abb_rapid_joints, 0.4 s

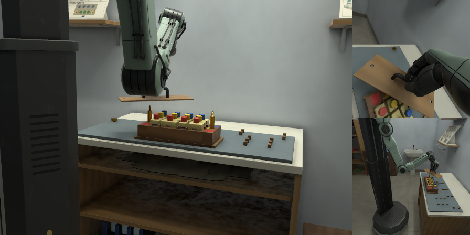R joints -44 14 110 17 -89 -22, 417 431 193, 0 2 -100, 32 95 2, 7, tips 19 42 148, 30 68 150, 8 69 150, -13 52 68. Torso joints 733. Base. Camera -251 -663 327, 56 80 -19, 82 -57 3
MoveAbsJ [-43.8,13.8,110.1,16.8,-89.3,-22.4], vmax, fine, tool0;
g_MoveTo 7.0;
Set_thumb [19.4,42.5,148.5];
Set_index [30.1,68.4,149.9];
Set_middle [8.1,68.8,149.5];
Set_ring [-13.5,51.5,67.5];
Set_torso [732.9];
Set_base [0.0,0.0,0.0];

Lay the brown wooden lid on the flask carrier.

MoveAbsJ [-41.7,9.2,118.8,6.4,-90.8,-8.6], vmax, fine, tool0;
g_MoveTo 0.0;
Set_thumb [20.6,57.0,143.5];
Set_index [29.3,60.9,147.0];
Set_middle [7.4,62.0,146.6];
Set_ring [-13.4,51.1,67.7];
